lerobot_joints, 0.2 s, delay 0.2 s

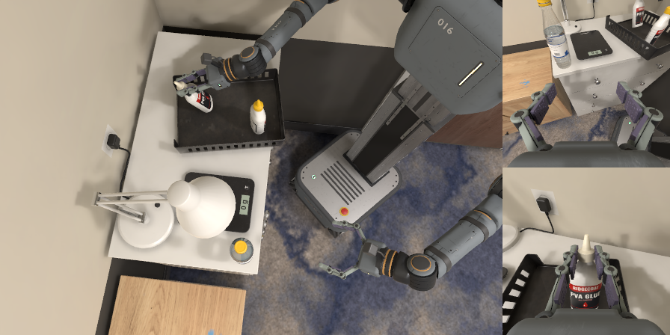R joints -17 38 106 -24 -44 -109, 529 -475 1090, 78 -48 -40, -52 -85 0, 28. L joints -4 23 102 77 -64 -66, 504 141 1092, 44 -77 -47, -87 -50 0, 102. Torso joints 941. Camera 721 95 2077, -19 -23 -95, -78 62 0
{"right_j1.pos": -17.0, "right_j2.pos": 38.2, "right_j3.pos": 105.5, "right_j4.pos": -24.4, "right_j5.pos": -43.6, "right_j6.pos": -108.8, "right_grip.pos": 27, "left_j1.pos": -4.5, "left_j2.pos": 22.9, "left_j3.pos": 102.3, "left_j4.pos": 77.4, "left_j5.pos": -63.6, "left_j6.pos": -65.9, "left_grip.pos": 96, "t1.pos": 941.2}

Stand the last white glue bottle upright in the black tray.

{"right_j1.pos": -21.0, "right_j2.pos": 30.4, "right_j3.pos": 104.7, "right_j4.pos": -59.0, "right_j5.pos": -41.6, "right_j6.pos": -86.8, "right_grip.pos": 17, "left_j1.pos": -4.6, "left_j2.pos": 23.0, "left_j3.pos": 102.4, "left_j4.pos": 77.4, "left_j5.pos": -63.5, "left_j6.pos": -65.9, "left_grip.pos": 96, "t1.pos": 941.3}
